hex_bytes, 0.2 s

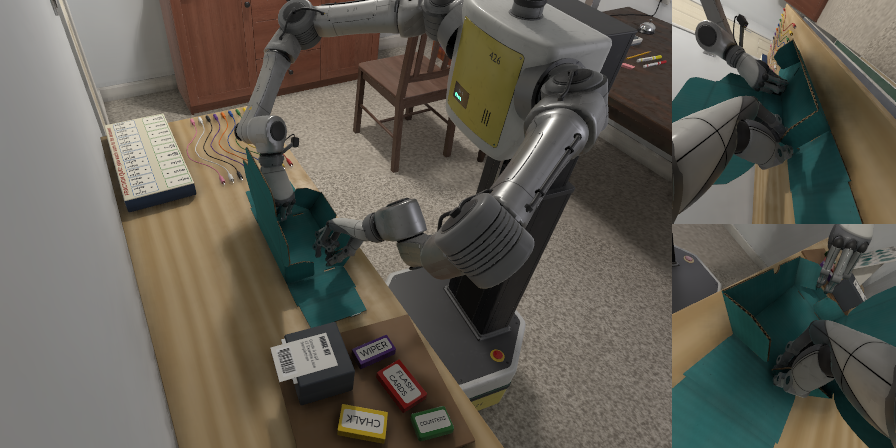R -132 892 963, -23 97 5, 49 16 -86, 0, tips 17 40 134, 25 54 134, 7 53 134, -11 47 60. L 12 846 762, -44 86 -27, 63 8 -77, 7, tips 18 -48 132, 26 -62 135, 7 -81 135, -11 -43 71. Base. Camera 911, 2 69 72, 100 -3 0

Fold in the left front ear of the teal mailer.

800800800800800800FFE8008008008008008007F981C8128008008007FE7A77F58017EF928FFF800800800800800800800800800800800800800800800
